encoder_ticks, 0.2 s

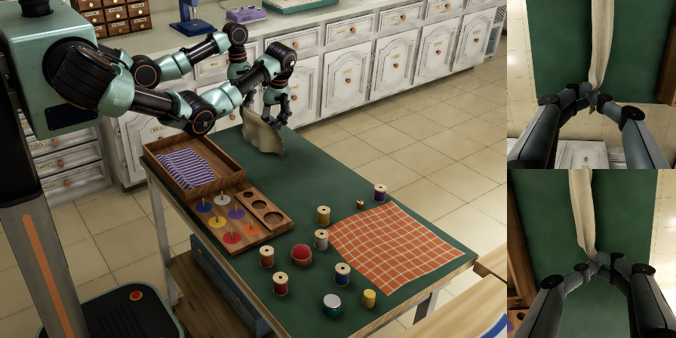R joints 49 -13 59 0 -107 10, 634 -92 107, 0 15 -99, 100 -1 -1, 0, tips 0 1 142, 12 14 145, -12 14 145. L joints 49 -13 59 0 -107 9, 636 91 107, 1 -15 -99, -100 0 -1, 0, tips 0 4 145, 12 -7 147, -12 -9 145. Torso joints 724. Base. Camera -116 -1172 827, 44 70 -56, 84 -54 -2
2604,1903,2719,2047,829,2162,0,0,1,142,12,14,145,-12,14,145,2602,1902,2721,2045,835,2152,0,0,4,145,12,-7,147,-12,-9,145,724,0,0,2048

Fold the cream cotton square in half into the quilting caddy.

2599,1905,2722,2051,833,2161,0,0,18,131,12,0,139,-12,-2,139,2600,1906,2722,2055,839,2152,0,0,-19,130,12,15,136,-12,7,137,724,0,0,2048
